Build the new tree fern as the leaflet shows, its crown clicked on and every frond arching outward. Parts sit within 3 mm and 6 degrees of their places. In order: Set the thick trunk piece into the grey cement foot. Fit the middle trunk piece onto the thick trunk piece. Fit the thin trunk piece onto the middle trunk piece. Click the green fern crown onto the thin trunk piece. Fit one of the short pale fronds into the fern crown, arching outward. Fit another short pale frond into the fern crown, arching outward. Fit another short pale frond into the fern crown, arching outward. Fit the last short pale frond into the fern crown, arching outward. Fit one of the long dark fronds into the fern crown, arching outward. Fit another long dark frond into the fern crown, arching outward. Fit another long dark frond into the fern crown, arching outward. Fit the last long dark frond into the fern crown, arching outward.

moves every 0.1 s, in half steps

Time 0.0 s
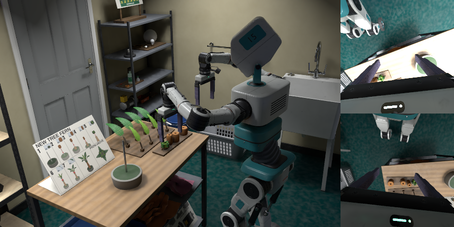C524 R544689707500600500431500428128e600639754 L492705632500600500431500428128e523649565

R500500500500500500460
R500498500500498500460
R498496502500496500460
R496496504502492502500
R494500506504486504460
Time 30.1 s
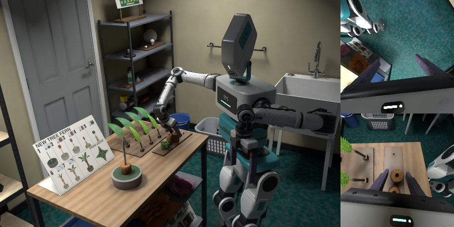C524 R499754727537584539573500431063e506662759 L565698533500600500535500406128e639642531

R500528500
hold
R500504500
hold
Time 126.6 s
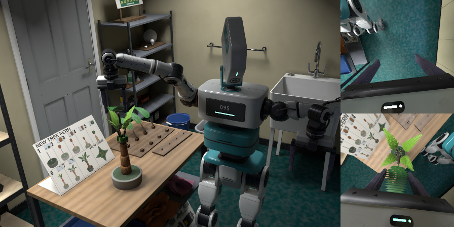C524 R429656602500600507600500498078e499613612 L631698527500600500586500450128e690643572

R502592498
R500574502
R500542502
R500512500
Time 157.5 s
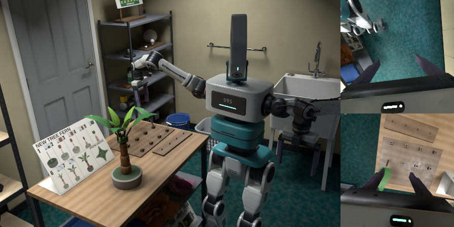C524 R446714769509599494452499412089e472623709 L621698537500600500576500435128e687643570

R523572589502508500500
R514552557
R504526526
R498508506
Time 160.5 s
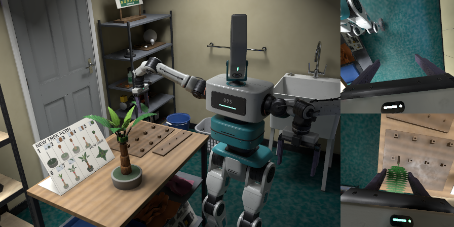C524 R444729777509600495448500415078e469632719 L621698537500600500576500435128e687643570

hold
hold
R499484488500502500500
R496466470500506500500
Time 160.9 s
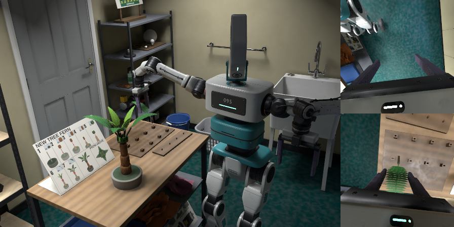C524 R444728776509599494447500415078e469631718 L621697537500600500576500435128e687644570

R491442440500512500500
R489426413500518500500
R488420399500522500500e517444406
R490420394500524500500e523452408
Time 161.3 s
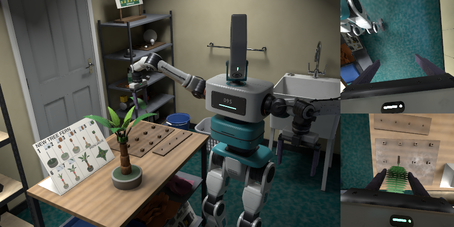C524 R442713759507600494437500422078e472621701 L621698537500600500576500435128e687643570

R488422395498524498500e527462408
R488424393498524498500e529472409
R488426391500524500500e533476411
R488426391500524500500e538482415
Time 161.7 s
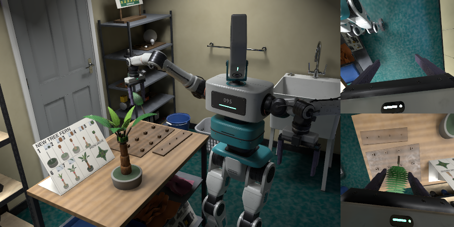C524 R440696735505600494424500435078e479613679 L621698537500600500576500435128e687643570

R486426391498524500500e538490423
R486428391498524500500e539494429
R486430391500524500500e539496435
R488430391500524500500e538500443
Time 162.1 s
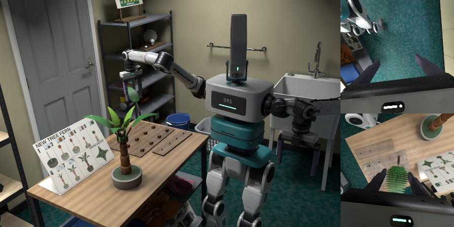C524 R437680711504600494413500451078e488612662 L621698537500600500576500435128e687643570

R488430391500526500500e534504449
R485432389498526500500e531504458
R485434387498524500500e525504466
R485436387500524500500e524502474
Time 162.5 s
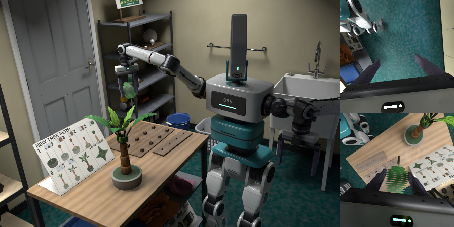C524 R434665686502600494405500468078e496613652 L621698537500600500576500435128e687643570

R485438387500526500500e525488490
R485440385498526500500e524478504
R485444385498526500500e511486507
R485452387500524500500e499492510
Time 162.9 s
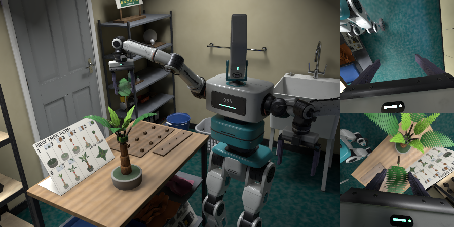C524 R432652661501600495401501488078e500611651 L621698537500600500576500435128e687643570

R486470399498522500500e493500509
R490486419498518502500e490508501
R492504450498512502500
R496524476
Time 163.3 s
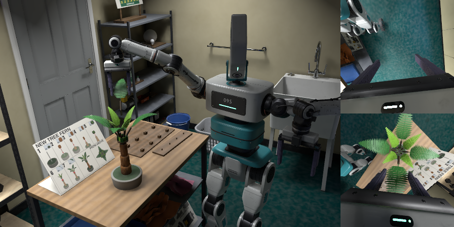C524 R430648643500600495400500501078e498612651 L621698537500600500576500435128e687644570

R497566492
R498600498e525528454
R500602500e521528458
R500580502e512524469
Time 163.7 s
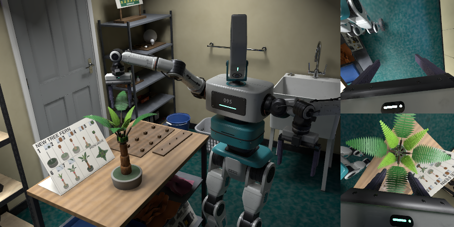C524 R430666642500600494400500502078e502617643 L621698537500600500576500435128e687644570

R500542502
R500512502
R500500500
hold
hold
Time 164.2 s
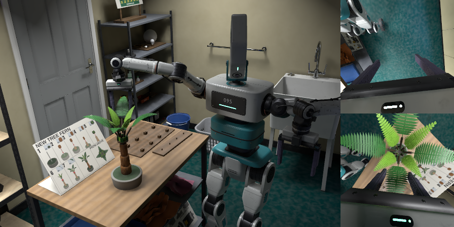C524 R430672642500600494400500502078e503619640 L621698537500600500576500435128e687643570

hold
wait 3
R500504500
R498508500
R498512500
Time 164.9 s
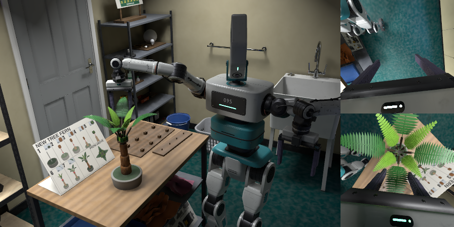C524 R429673642500600494400500502078e503620640 L621698537500600500576500435128e687643570

R500514500
R502518500
R502524500
R500524500
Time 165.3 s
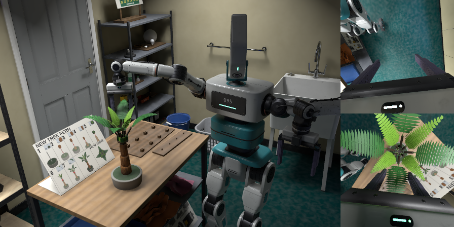C524 R430678642500600494400500502078e504621639 L621698537500600500576500435128e687643570

R500518500
R500508500
R500502500
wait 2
R500500500500502500510
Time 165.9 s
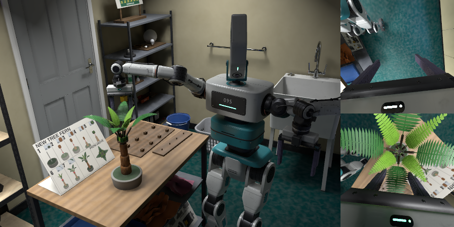C524 R430679642500600494400500502078e504622638 L621698537500600500576500435128e687643570

R500500500500502500509
hold
hold
hold
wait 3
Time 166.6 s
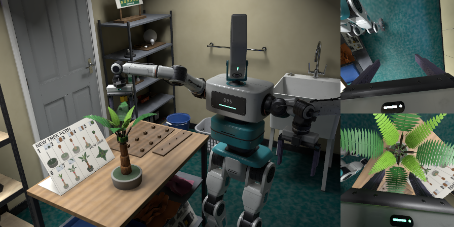C524 R430679642500600494400500502087e504622638 L621698537500600500576500435128e687643570

Re501484510
Re504466524
Re504458532
Re503458536
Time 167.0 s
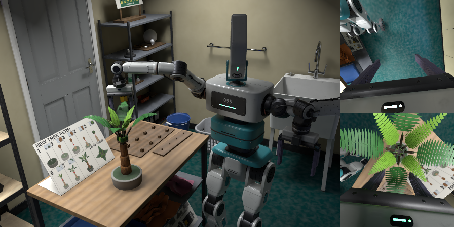C524 R430679642500600494400500502087e504616642 L621698537500600500576500435128e687644570

Re501458540
Re499460542
Re497464542
Re493468545
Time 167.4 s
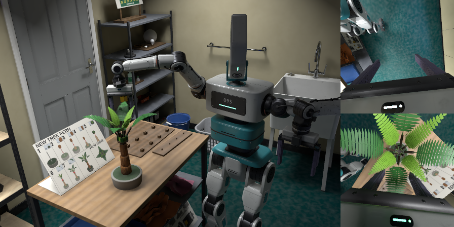C524 R430679642500600494400500502087e504608651 L621698537500600500576500435128e687644570

Re492470547
Re490474547
R500478500
R500448500
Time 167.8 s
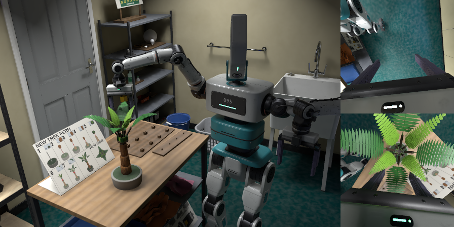C524 R429678642500600494400500502087e503603660 L621698537500600500576500435128e687644570

R500424498e499492512
R500412498e493494519
R502432502e493496515
R506464502
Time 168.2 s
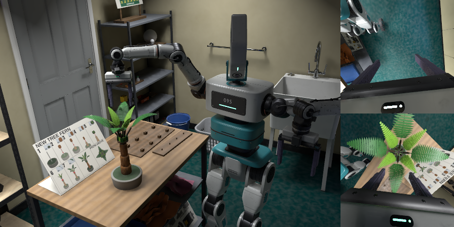C524 R430661642500600494400500502087e503601663 L621698537500600500576500435128e687644570

R530478496
R561474489
R585470487e580470494
R591472487e584472498
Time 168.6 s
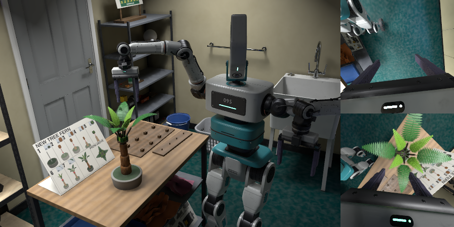C524 R441655641500600494400500502087e514597662 L621698537500600500576500435128e687644570

R591476487e586478497
R591478487e584486496
R573482490e566496493
R546488494e539502489
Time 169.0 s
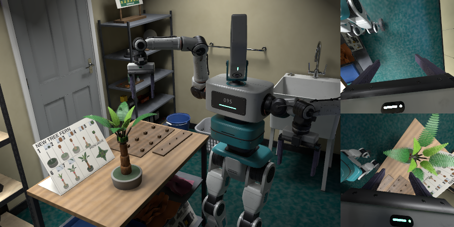C524 R460650638499600494400499503087e533593661 L621698537500600500576500435128e687644570

R520496496
hold
hold
hold
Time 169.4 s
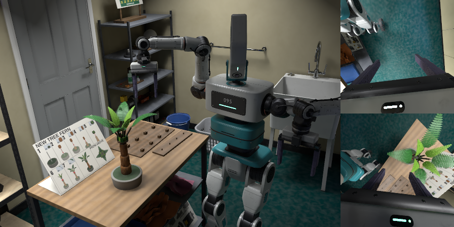C524 R463650638500600494400500502087e535594660 L621698537500600500576500435128e687643570

hold
R500500500
hold
hold
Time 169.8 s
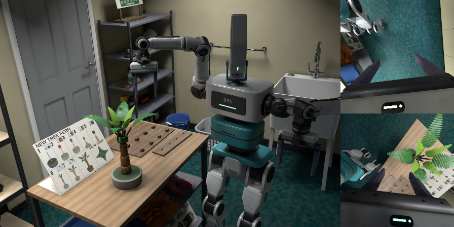C524 R463650638500600494400500502087e535594660 L621698537500600500576500435128e687643570

hold
hold
hold
hold
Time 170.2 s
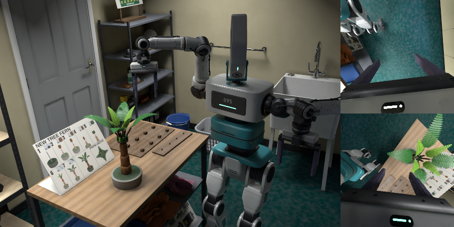C524 R463650638500600494400500502087e535594660 L621698537500600500576500435128e687643570

done
